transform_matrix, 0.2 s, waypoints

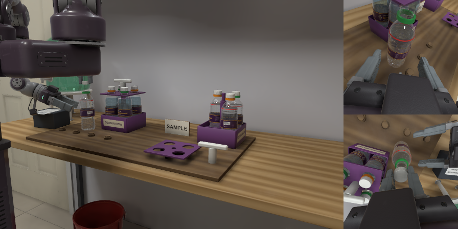R 398 134 225, 2 -1 -100, -46 89 -1, 30. L 361 185 118, 48 -77 -42, -85 -53 1, 80. Base. Camera -441 -738 315, 86 47 -20, 48 -88 0
right matrix: -0.889 -0.457 0.015 0.398 -0.457 0.889 -0.008 0.134 -0.010 -0.014 -1.000 0.225; gripper: 0.030
left matrix: 0.232 -0.848 0.477 0.361 -0.354 -0.530 -0.770 0.185 0.906 0.010 -0.423 0.118; gripper: 0.080
base: 0.000 0.000 0.000

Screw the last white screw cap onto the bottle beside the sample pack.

right matrix: -0.889 -0.457 0.015 0.398 -0.457 0.889 -0.008 0.135 -0.010 -0.014 -1.000 0.225; gripper: 0.024
left matrix: 0.232 -0.848 0.477 0.361 -0.354 -0.531 -0.770 0.185 0.906 0.010 -0.423 0.118
